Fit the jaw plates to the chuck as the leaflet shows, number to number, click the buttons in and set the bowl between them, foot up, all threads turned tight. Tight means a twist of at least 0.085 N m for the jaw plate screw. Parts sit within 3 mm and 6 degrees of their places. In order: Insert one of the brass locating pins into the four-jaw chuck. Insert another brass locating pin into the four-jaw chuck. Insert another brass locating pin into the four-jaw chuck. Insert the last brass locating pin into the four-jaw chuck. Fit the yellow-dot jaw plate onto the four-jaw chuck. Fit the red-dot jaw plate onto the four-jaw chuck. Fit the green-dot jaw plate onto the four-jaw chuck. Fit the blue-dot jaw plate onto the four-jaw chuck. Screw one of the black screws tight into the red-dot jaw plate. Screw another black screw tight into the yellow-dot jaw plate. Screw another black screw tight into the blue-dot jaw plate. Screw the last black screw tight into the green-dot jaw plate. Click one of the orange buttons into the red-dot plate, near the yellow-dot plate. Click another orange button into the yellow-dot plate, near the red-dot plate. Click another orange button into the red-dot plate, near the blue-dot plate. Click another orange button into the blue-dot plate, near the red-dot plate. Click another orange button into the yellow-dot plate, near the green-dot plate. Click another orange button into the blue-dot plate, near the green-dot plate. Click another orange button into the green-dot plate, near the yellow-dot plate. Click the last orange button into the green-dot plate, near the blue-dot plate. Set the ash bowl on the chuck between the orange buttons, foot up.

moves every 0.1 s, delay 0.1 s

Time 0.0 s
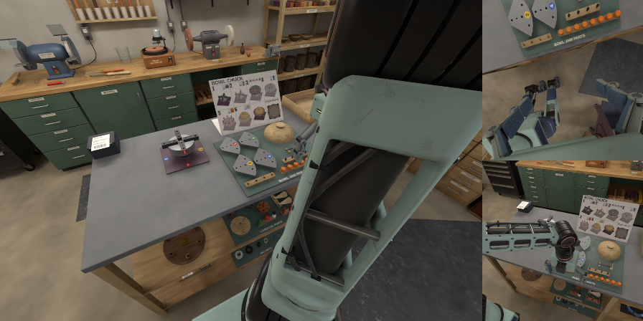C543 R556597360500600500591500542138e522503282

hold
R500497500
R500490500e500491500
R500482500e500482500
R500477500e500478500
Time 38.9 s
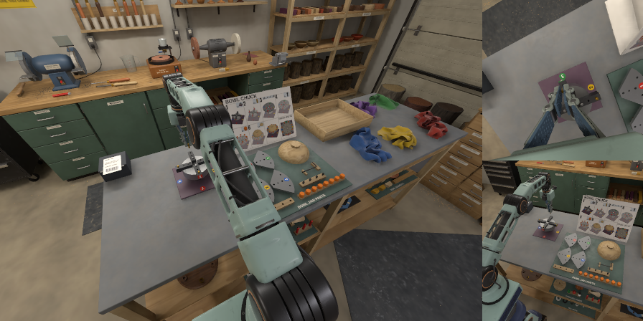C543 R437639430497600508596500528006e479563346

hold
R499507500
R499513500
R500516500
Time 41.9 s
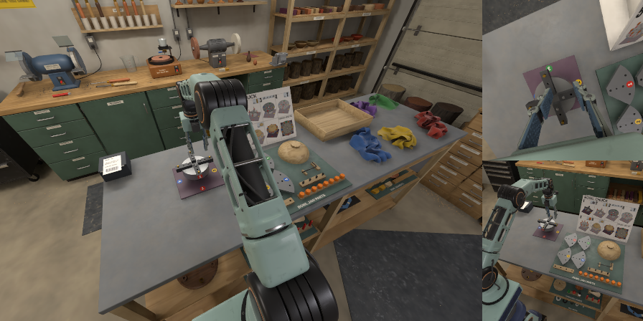C543 R453642422498600508593499537058e487546341

R558504471498491498540
R558504471497491499530
R558505471497491499500
R557507472497491498500
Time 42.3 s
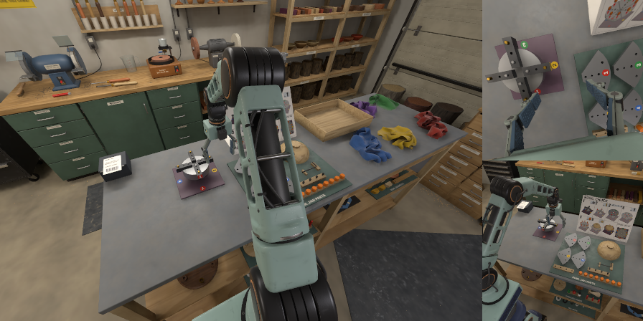C543 R479644409498600505587499549109e501531334

R557510472497491498500
R556513473498491499500e530489490
R556517473498491499500e530493492
R549526476498492499500
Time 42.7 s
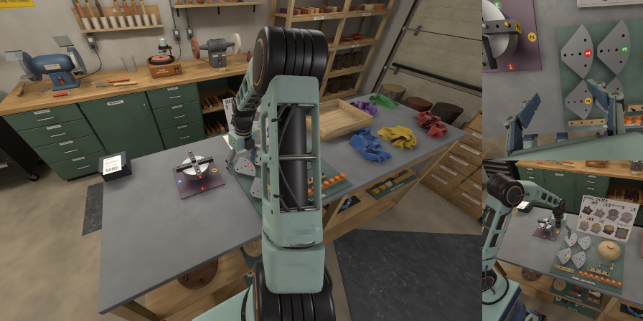C543 R503648397499600502580499561109e514524328

R539535481498494499500
R524533489499496499500
R512525495499498499500
R504514498
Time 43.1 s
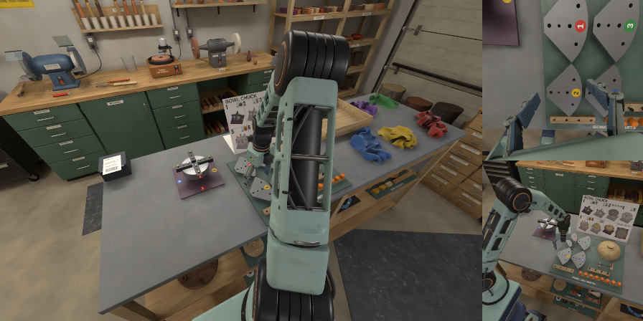C543 R517661390499600500574500567109e523525329

R501505500
hold
hold
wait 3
R499508500
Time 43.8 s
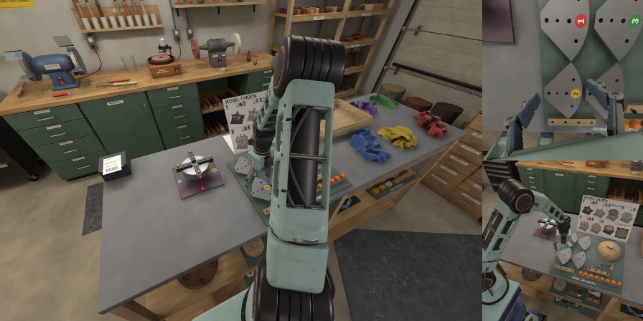C543 R518664390500600500574500567109e523527331

R498516499
R498519499
R499516500
R500509500
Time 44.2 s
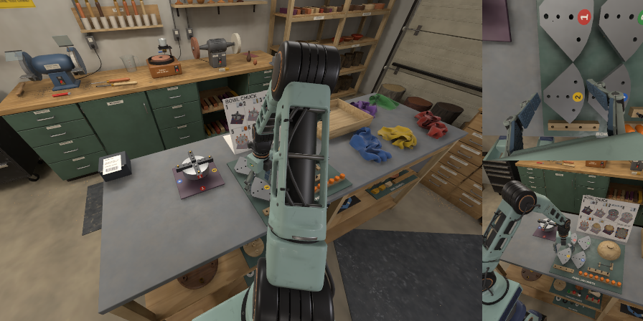C543 R517669389500600500574500567109e523530334

hold
R500500500
R500500500500499500480
hold
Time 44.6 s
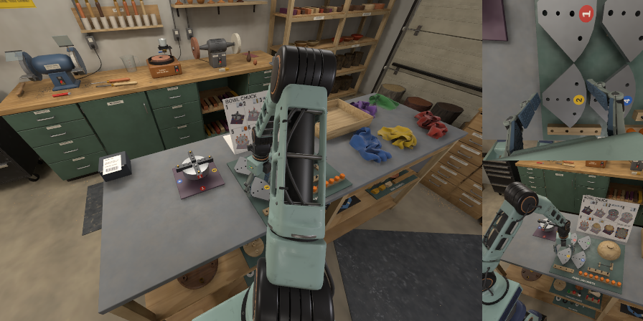C543 R517671389500600500574500567109e523531335

hold
hold
hold
hold
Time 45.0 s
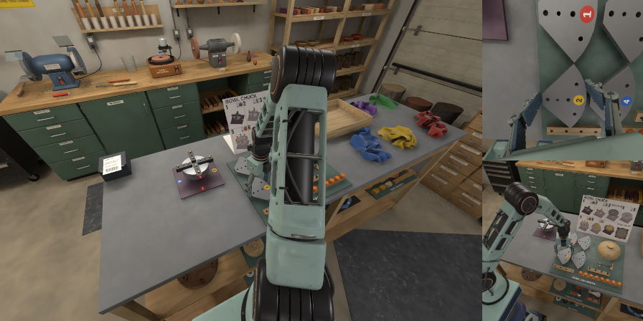C543 R517671389500600500573500568100e523531335

hold
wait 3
R501501499
hold
hold
